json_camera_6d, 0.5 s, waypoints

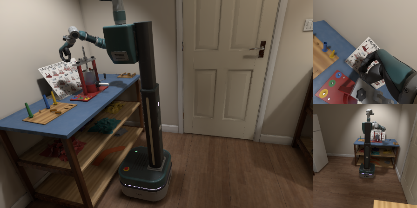R -696 -342 1455, 7 90 43, -99 -1 17, 17, tips 15 29 124, 24 62 125, 7 61 126, -10 43 56, -22 42 51. Base. Camera 1349, -7 -90 -43
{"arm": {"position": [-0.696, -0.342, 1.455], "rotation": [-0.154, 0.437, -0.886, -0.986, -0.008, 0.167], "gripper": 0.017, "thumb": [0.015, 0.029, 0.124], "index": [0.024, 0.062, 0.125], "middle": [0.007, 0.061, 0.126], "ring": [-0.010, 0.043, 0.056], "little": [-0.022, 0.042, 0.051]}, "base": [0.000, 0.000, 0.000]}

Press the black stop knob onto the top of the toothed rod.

{"arm": {"position": [-0.643, -0.448, 1.484], "rotation": [0.113, 0.420, -0.901, -0.992, 0.106, -0.075], "gripper": 0.002, "thumb": [0.017, 0.046, 0.119], "index": [0.022, 0.054, 0.123], "middle": [0.006, 0.052, 0.122], "ring": [-0.010, 0.042, 0.056], "little": [-0.021, 0.041, 0.051]}, "base": [0.000, 0.000, -0.001]}
